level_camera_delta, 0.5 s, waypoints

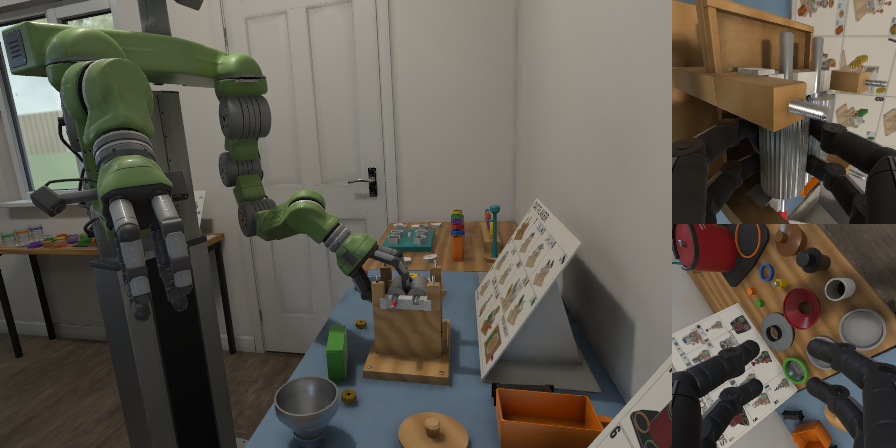R -184 141 386, 31 81 -50, -42 59 69, 38, tips 18 -27 147, 18 27 146, -18 27 146, -18 -27 146. L 104 328 820, 71 67 -20, 64 -74 -19, 33, tips 19 24 146, 18 -25 146, -18 -25 146, -18 24 146. Base. Camera 466, -2 21 98, 100 8 0

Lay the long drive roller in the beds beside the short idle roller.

R500500500500500500501i500500500m500500500r500500500 L500501500500500500504t500503500i500498500m500498500r500502500 B500500500
